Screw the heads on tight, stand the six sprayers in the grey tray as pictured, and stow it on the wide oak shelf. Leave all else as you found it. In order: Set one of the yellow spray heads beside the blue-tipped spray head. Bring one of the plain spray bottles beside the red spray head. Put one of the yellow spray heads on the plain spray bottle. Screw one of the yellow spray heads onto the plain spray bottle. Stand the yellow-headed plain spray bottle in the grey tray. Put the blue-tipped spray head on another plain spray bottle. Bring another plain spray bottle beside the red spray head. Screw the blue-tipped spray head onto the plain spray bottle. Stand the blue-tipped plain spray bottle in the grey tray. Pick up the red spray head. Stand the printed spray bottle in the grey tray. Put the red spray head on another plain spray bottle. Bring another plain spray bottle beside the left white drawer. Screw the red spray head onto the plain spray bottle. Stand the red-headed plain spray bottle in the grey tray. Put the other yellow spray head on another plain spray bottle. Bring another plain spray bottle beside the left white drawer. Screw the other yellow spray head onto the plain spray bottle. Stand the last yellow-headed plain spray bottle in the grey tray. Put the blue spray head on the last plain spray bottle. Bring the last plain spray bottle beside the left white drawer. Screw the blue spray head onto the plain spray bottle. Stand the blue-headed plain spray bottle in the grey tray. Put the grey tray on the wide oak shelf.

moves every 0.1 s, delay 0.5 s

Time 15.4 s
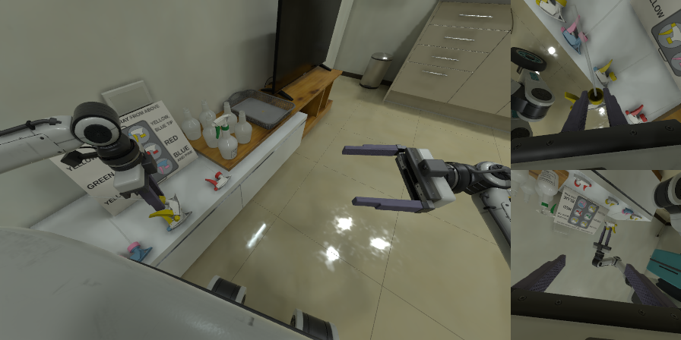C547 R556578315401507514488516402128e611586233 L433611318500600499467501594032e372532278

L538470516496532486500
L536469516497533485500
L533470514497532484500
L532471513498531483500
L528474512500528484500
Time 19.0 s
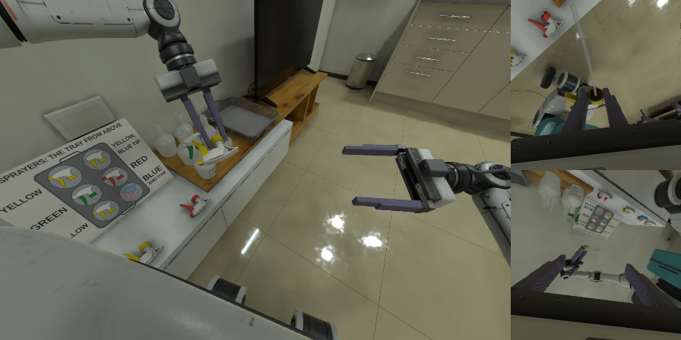C547 R556578315401507514488516402128e612586235 L478573336533586461586489549032e406509311

B571498479
B570498479
B568499479
B565499480
B562499481
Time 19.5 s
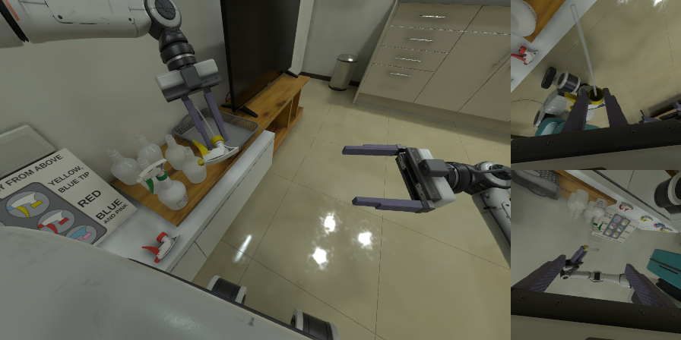C547 R556578315401507514488516402128e613586235 L478573336533586461587489548032e407509312

B559499482
B554499484
B549499485
B544499486
B538500488
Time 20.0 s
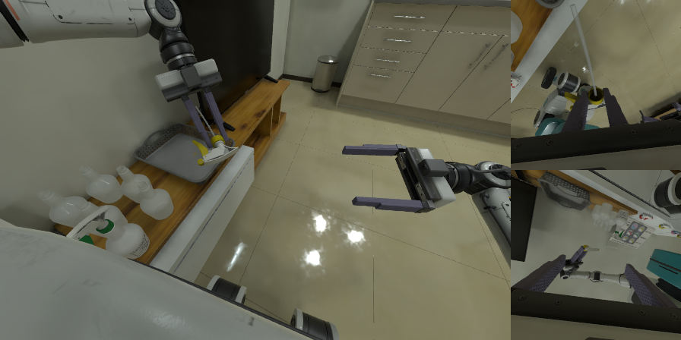C548 R556578315401507514488516402128e612586235 L478574336533586461587489548032e407509311

B531500491
B524500493
B517500495
B510500497
hold
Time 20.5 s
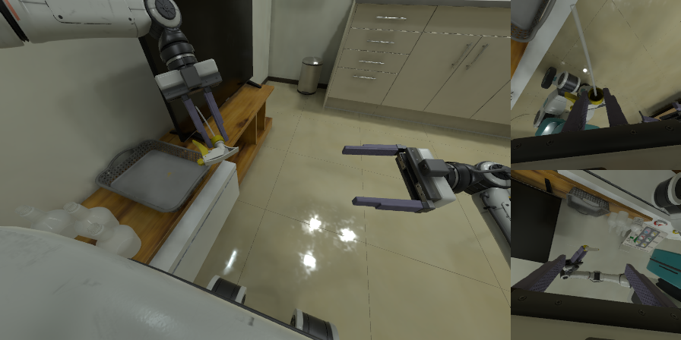C548 R556578315401507514488516402128e611586233 L478574336532586461587489548032e405509308

B500500504
B499500510
B500500516
B500500522
L499500500500499500500 B499500529
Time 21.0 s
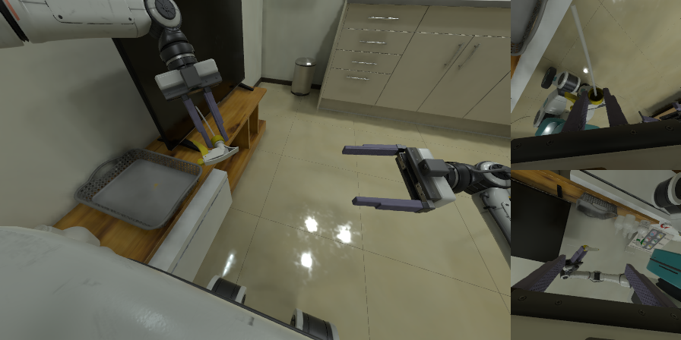C548 R556578315401507514488516402128e611586233 L478574336533586461587489548032e405509308

R499500500 B499500535
B499500540
B499500545
B498500550
L499500500 B498500555
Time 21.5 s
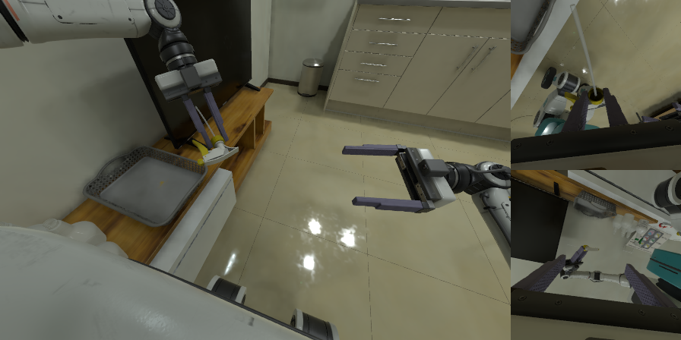C547 R556578315401507514488516402128e611586234 L478574336533586461587489549032e403509306

B498500560
R500500501 B497500564
B497500568
B497500571
B497499574
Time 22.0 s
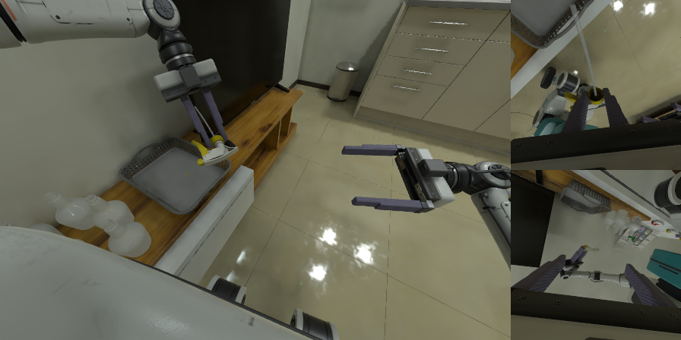C547 R556578315401507514488516402128e610586235 L478573336533586461586489549032e402509305

B497499577
R500500500500500500500 B497500580
R499500500 B497500581
B497500582
B497500583
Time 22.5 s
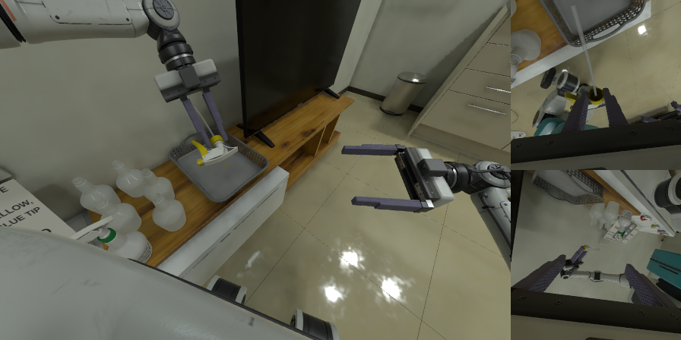C548 R556578315401507513488516402128e610586236 L477574336533586461586489549032e402509304

B497500584
B497499584
B497499583
B497500581
B497500580
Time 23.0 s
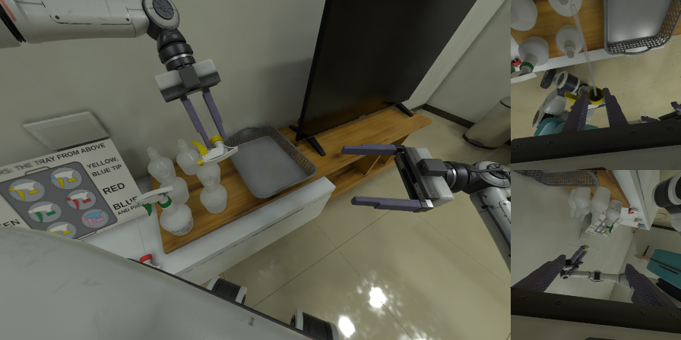C547 R555578315401507513488516402128e610586237 L477573336533586461586489549032e401509304

B497500579
B497500576
B497500573
B498500570
B498500567
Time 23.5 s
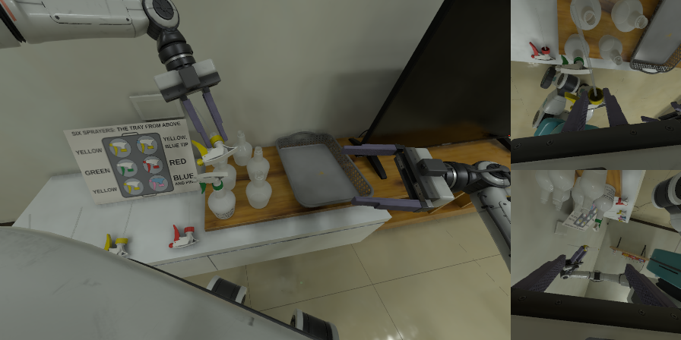C547 R555578315401507513488516402128e610586237 L478573336533586461586489549032e401509304

R501500500 B498500563
B497500558
B498500553
B498499548
B498499543
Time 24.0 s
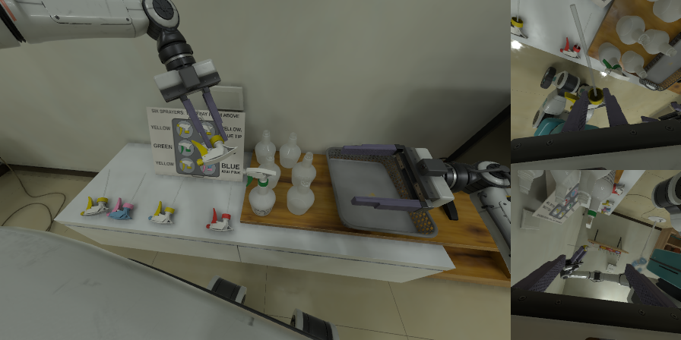C547 R555578315401507513488516402128e610586236 L478573336533586461586489549032e402509305

B499500538
L501500500 B499500533
B499500527
R501500499 B499500520
B500500514
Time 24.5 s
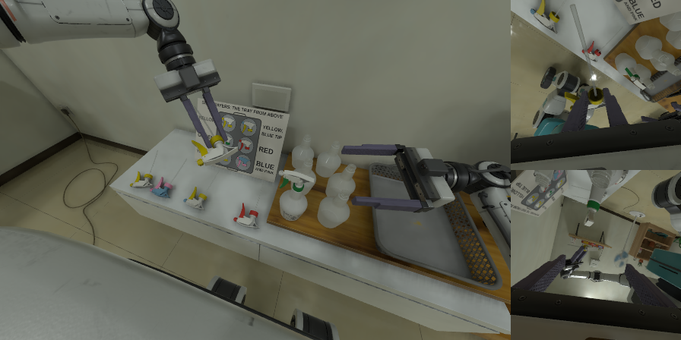C548 R556578315401507513488516402128e610586235 L477574336533586461586489549032e403509306

L501500500 B500500508
hold
hold
R500501503498502502460 L496502499501500502500
R499501506495505504460 L491504498501500504500
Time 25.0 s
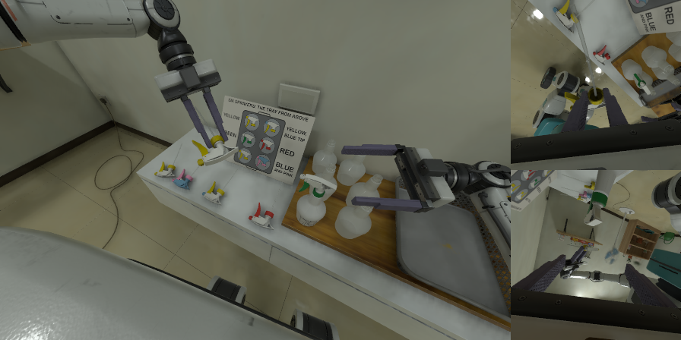C547 R556578315401507513488516402128e611586233 L478573336533586461586489549032e404509307

R499502512491509507460 L490504497501500505500
R500502518487513510500 L488505497502500506500
R502501523483517515500 L479508495504500510500
R504499526480520518460 L469514492507500514500
R508498527478520520478 L461518491511498515500
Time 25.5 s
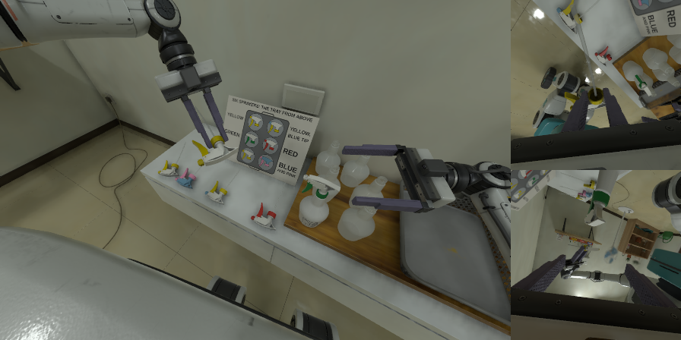C547 R556578316401505515485514402128e611587232 L477574336531587462587490549032e404508307

R511496526479518521500 L456522491514497515500
R514494524480517522500 L455524491517496513500
R516493522480517523500 L458525492519495509500e460521469
R518492520480516525500 L465525494519494503500e455540466
R520493518481515526500 L472526496517494498500e458555464
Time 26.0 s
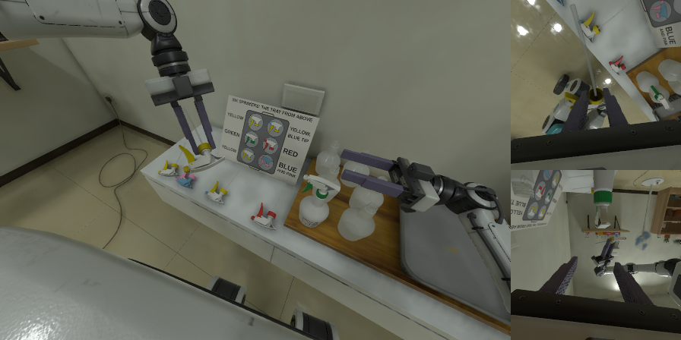C547 R557578327411490544459477412067e608594222 L465579333515594471587502549032e398506301

R521494516482514527500 L481525497514494494500
R522494514483514528500 L489525498511494491500
R522495511484513529500 L498529500507493487500
R523497509485512529500 L506535502503493484500
R523500507485512529500 L516539504498495483500
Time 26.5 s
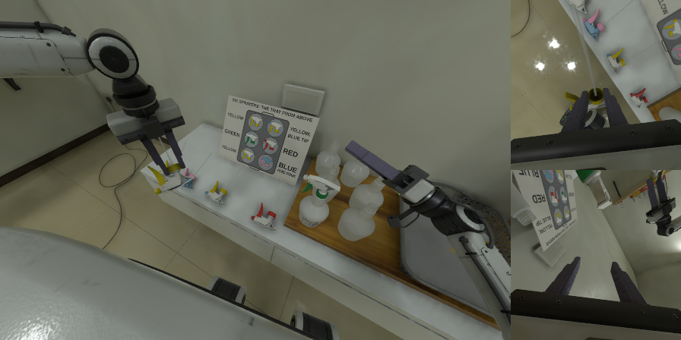C547 R566575340437479575458428444067e606597214 L443593329502600505581495558032e376523283

R522502505486512530500 L524538507494496483500
R521505503486511530500 L526530507493498487500
R520508501486511530500 L522521507494500491500
R518510499487511530500 L516515506494500494500e505495518
R516513498488511529500 L515514507494500496500e511521514
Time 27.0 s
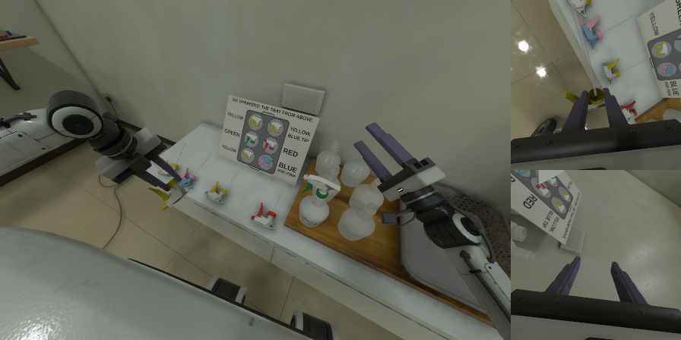C547 R578572346470480593497403478067e609595209 L441609329524595520569469565032e370558266

R516517496487512529500 L523518509493501496500e523548516
R516520493487513529500 L532523510491503496500e535557522
R514522490487514529500 L538525511490504497500
R512525488486514529500 L539525513490504499500
R510528486485515528500 L537524513490504501500
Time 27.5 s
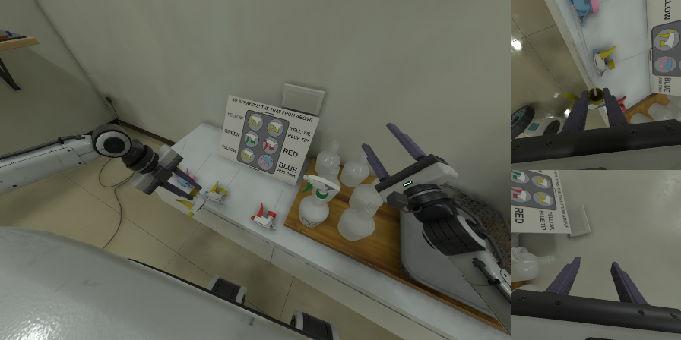C547 R588576346498496600550413497067e610594208 L453623332541591509561465571032e373559274

R509529484485516527500 L535523512491504501500
R509530482484517526500 L531521510492503501500
R508530480484517524500 L527519509493502502500
R507527480485516520500 L523516509495502502500
R506522482487515516500 L520515508496502502500
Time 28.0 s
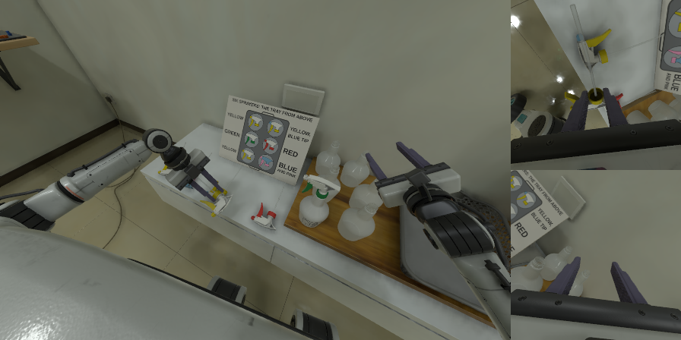C547 R596588341518526595588453496067e604599211 L472637338545588489564476573032e397584290

R504516486490511512500 L514514505497502502500
R503511490492508508500 L508513503498501501500
R502506494495505504500 L503512502
R501504496497503502500 L501510501
R501502498498502501500 L500506500
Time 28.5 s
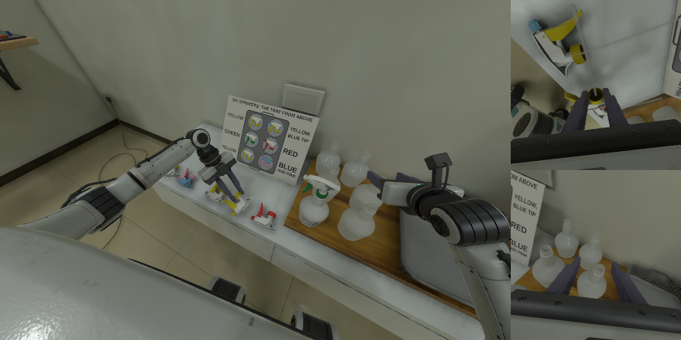C547 R600604331525560576596492474067e597603218 L487647343541587474569489571032e418588301

L500502500
hold
hold
L500500500500500501512
hold
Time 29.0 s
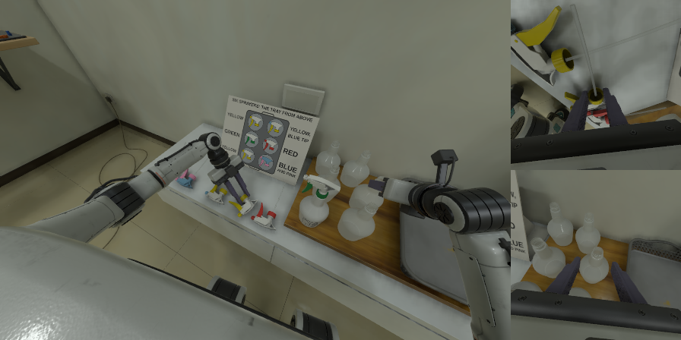C547 R601608326526570566593500463067e595603221 L490654345540587471570492571032e423589302

hold
L500499500
hold
R501502502 L500500500502500502500
R502505505 L500501501506499506500
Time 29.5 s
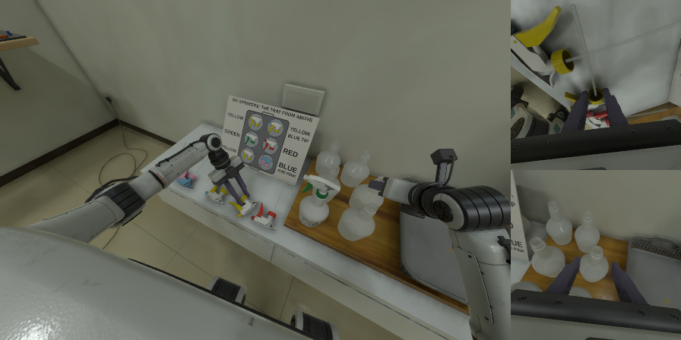C547 R601608327526571566593500463067e595603222 L490654345539587471570492571035e423589302

R504509510 L499501501511499513500
R505513514501499501500 L499501501515499519500
R506515515 L499501502518499523500
R506515514 L499501502520498525500
R505513513 L498500502521498525500
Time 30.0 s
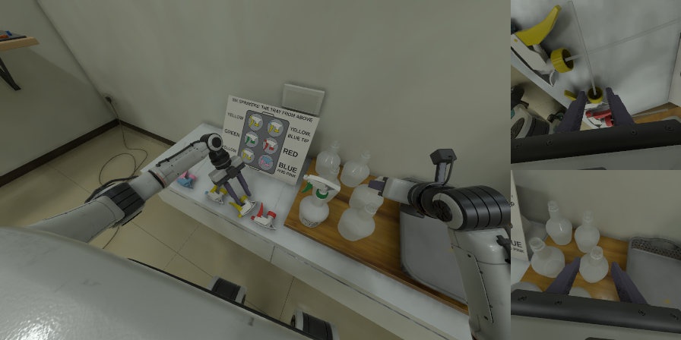C547 R601609328526571566593500463067e595603222 L490654345536590475570492571044e422589301

R504512511 L498500503521498525500
R503509509 L498500503519499523500
R503507507 L498500502517499520500
R502505505 L499500502514499516500
R501504503 L499500502510499512500
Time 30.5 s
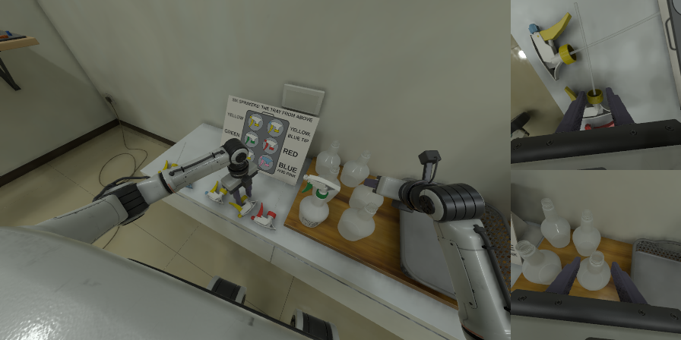C547 R604617335525570566593501464067e594603224 L490654345495599509571497571044e428589303

L499499501506499508500e513499501
L500499500504500504500
L500500500502500502500
hold
hold
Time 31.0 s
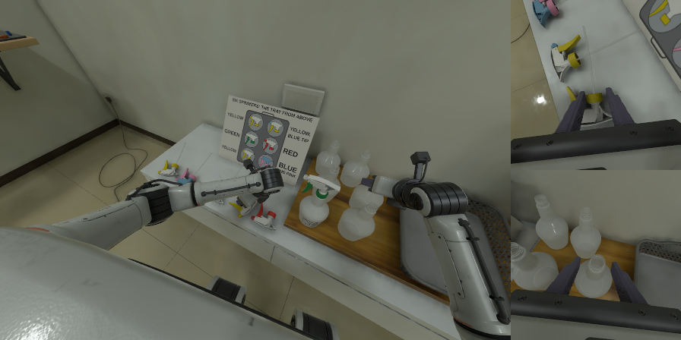C547 R606621339525570566593501464067e593603225 L489654347462585537569500572044e442591303

L500500500
R500500500500500500464 L500500500500500500460
L500500500500500500460
L500500500500500500460
hold
L500500500500500500464
hold
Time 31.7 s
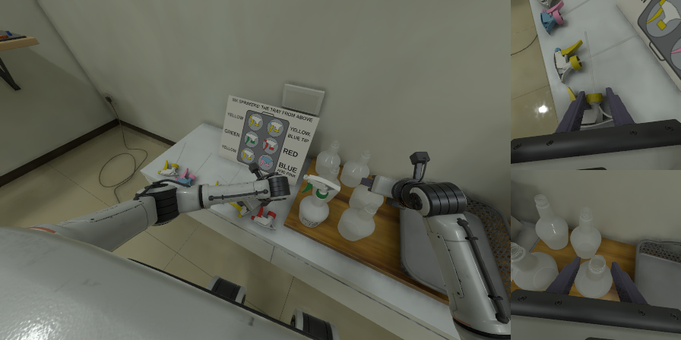C547 R606621339525570567593501464067e593603225 L489654347458582540569500572044e444591303

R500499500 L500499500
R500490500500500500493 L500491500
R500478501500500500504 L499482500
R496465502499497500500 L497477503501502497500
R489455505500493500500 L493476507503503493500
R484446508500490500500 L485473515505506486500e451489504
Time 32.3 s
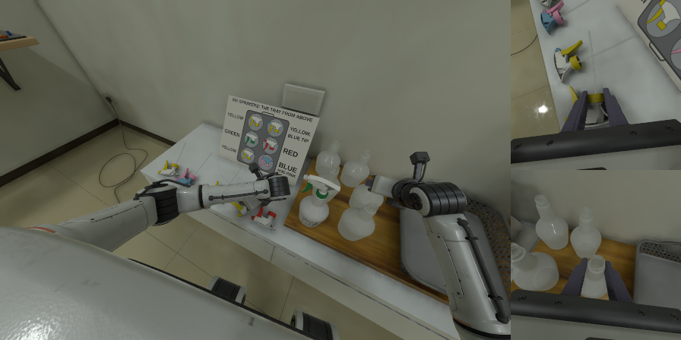C547 R606621339525570566593501464037e593603225 L489654347458582540569500572033e445591303

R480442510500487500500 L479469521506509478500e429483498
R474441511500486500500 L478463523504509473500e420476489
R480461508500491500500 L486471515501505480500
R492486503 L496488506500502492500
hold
